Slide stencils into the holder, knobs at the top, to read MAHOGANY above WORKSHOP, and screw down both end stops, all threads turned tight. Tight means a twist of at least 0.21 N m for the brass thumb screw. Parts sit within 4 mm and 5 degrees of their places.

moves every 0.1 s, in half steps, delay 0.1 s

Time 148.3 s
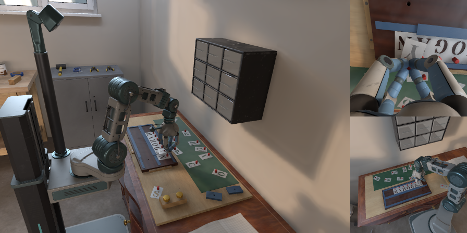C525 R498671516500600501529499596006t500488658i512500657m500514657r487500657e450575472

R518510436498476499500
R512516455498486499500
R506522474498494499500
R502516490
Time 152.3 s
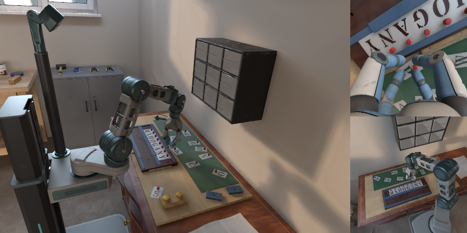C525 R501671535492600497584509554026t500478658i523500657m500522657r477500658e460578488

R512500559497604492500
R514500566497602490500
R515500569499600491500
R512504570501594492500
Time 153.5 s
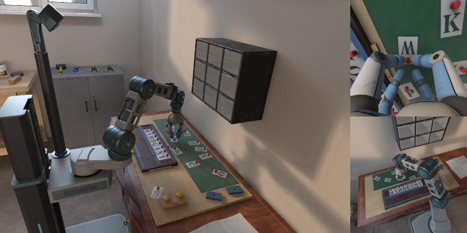C525 R507675561500600500576500435025t500478658i523500657m500522657r477500658e465583509

R497532501
R497530501
R500518500
R499508497
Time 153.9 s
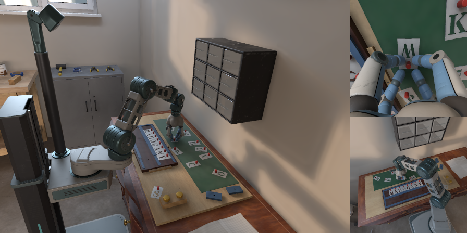C525 R507681561500600500576500435025t500478658i523500657m500522657r477500658e466584510

hold
R500500500
Rt500506500i495500500m500495500r506500500
hold
Rt500506500i495500500m500495500r506500500
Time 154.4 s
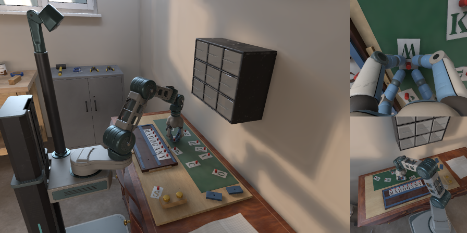C525 R507681561500600500576500435024t500479658i522500657m500522657r478500658e466584510

Rt500506500i495500500m500495500r506500500
Rt500506500i495500500m500495500r506500500
Rt500506500i495500500m500495500r506500500
Rt500501500i495500500m500499500r506500500
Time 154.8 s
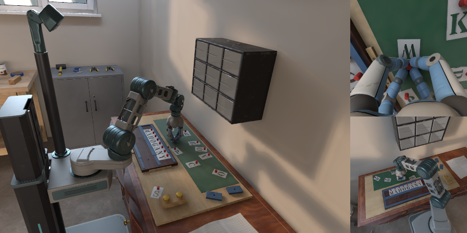C525 R507681561500600501576500435010t500487658i516500658m500516658r485500658e466584510

Rt500503498i497500498m500496498r504500498
Rt500506496i493500496m500491495r508500495
Rt500510495i489500493m500487493r512500492
Rt500510495i488500493m500486493r513500492
Rm500487493
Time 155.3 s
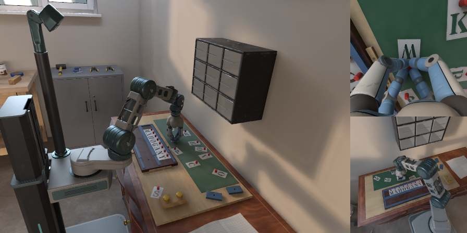C525 R507681561500600500576500435007t500488658i514500657m500514658r487500658e466584510

hold
hold
R500482500
R499464497
R492454482500494500500
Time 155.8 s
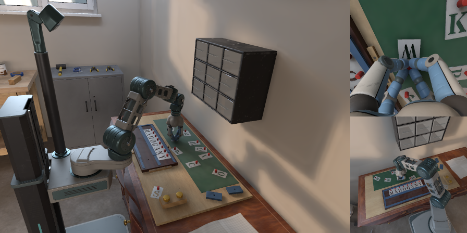C525 R507679561500600501576500435006t500489658i514500657m500514657r488500657e465584510

R487454464498484499500
R482468449498474499500
R480484444500466500500
R479496446499462502500
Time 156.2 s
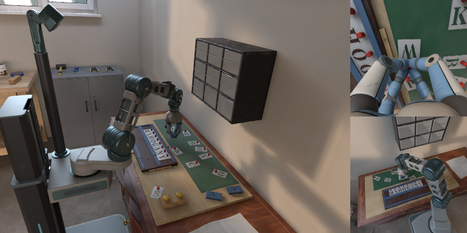C525 R504671553501600500584499446006t500489658i514500657m500514657r488500657e461579503

R481498451499462502500
R483500456499462502500
R483500456500462500500
R484500459500462500500
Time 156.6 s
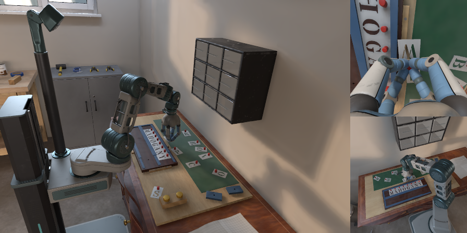C525 R500671543500600500596500472006t500489658i514500657m500514657r488500657e457576493

R484500461500464500500
R486500462497462501500
R486500462497462501500
R487500462499462502500e488500465
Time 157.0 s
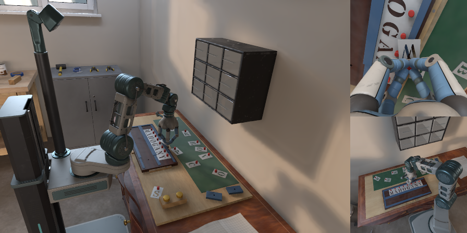C525 R496671534500600500600500500006t500489658i514500657m500514657r488500657e454575486

R487500462500462500500
R486500462500462500500
R484498465500462500500
R487500464499464502500
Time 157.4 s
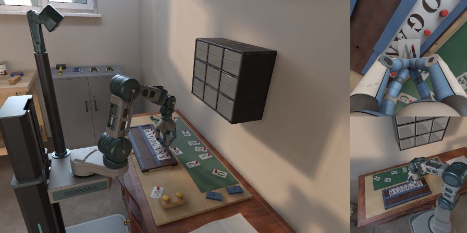C525 R493671527500600500596500527006t500489658i514500657m500514657r488500657e450574479

R487500462499462502500
R486500462500462500500
R486498462500462500500
R486500462500462500500
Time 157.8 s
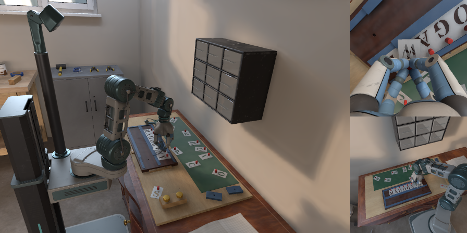C525 R490671519500600500585500553006t500489658i514500657m500514657r488500657e447573473

R486500460500462500500
R483500458499462502500
R482500456497462501500
R481500451498464499500
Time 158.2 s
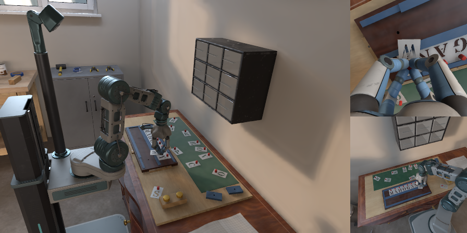C525 R487671510500600500567500574006t500489658i514500657m500514657r488500657e442572466

R480500449500464500500
R481504447500466500500
R483510452500472500500
R488518467499484502500
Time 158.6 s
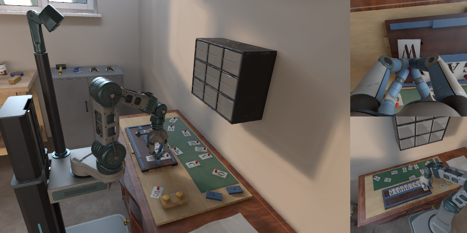C525 R483672499500600500546500589006t500489658i514500657m500514657r488500657e436572458

R492522482499492502500
R499516493
hold
hold
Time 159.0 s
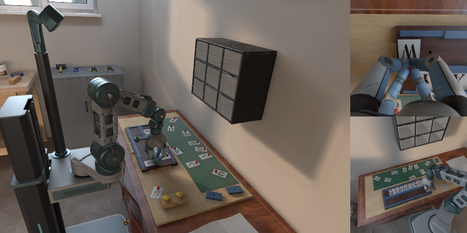C525 R481675496500600500540500592006t500489658i514500657m500514657r488500657e435572456

hold
R498506499502502496500
R497512497501502492500
R497512497501500492500
R496508498
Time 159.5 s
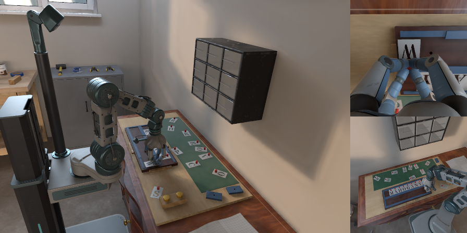C525 R481676495502600500541499591006t500489658i514500657m500514657r488500657e434572455

R496504498
R494502498
R498502499498500506500
R501504503496500509500
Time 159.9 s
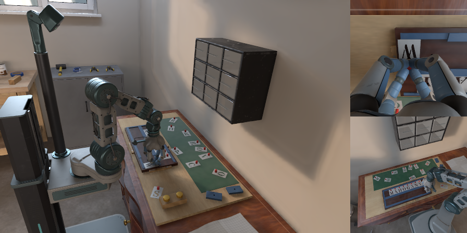C525 R480677495504600501541497591006t500489658i513500657m500514657r488500657e433572455

R501506509497500507500
R496502516
R489502526i489501495m500487493r512501494
R485502537
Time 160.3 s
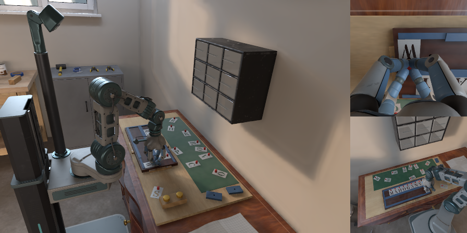C525 R480678496500600499541501591006t500489658i513500657m500514657r488500657e436572458

R485502541
R487502538
R490502524
R495502513t500506497i492501496m500490495r509501496
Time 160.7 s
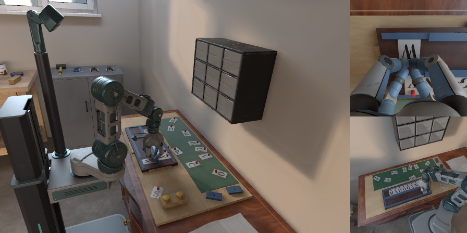C525 R477678504500600499541501591006t500489658i513500657m500514657r488500657e438572461

R498500506t500502499i497500499m500497499r503500499
Rt500499500i501500500m500501500r499500500
R499500502t500497500i503500500m500503500r497500500
Rt500495500i505500500m500505500r495500500
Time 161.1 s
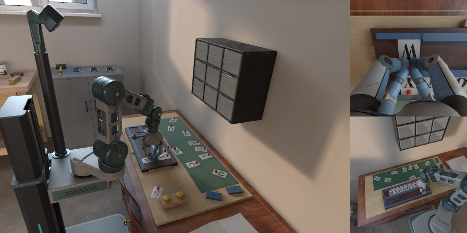C525 R477678506500600499541501591008t500488658i514500658m500515658r487500658e438572461

R500500500t500489499i511500499m500510499r490500499
Rt500491500i507500500m500507500r492500500
Rt500495500i504500500m500504500
R503496499t500505500i496500500m500496500r504500500
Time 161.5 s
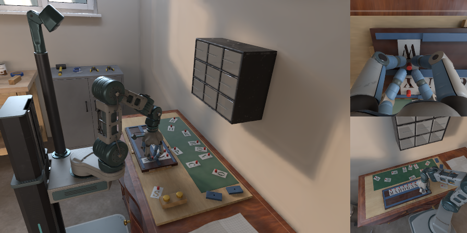C525 R477678506500600499541501591026t500478657i523500657m500523657r479500657e438572461

R505480498t500505500
R515466495500504500500t500505500m500495500
R537466489502526496500t500502499m500498499r502500499
R561476482503554493500t500505498i494500498m500494498r507500497e509502495
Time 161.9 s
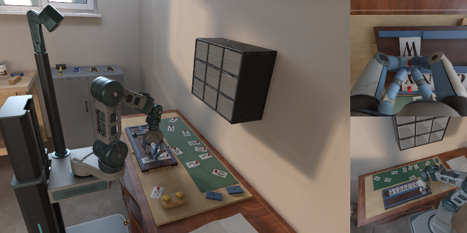C525 R478674505500600499542501591018t500482658i519500657m500520657r482500658e437572460

R576488477505576489500t500502499i499500499m500498499r502500499
R577496476506588485500t500504499i495500498m500494498r506500498
R574500478509594484500t500505498i492500496m500492496r508500496
R567500480513596484500t500497502i501500502m500501502r497500502
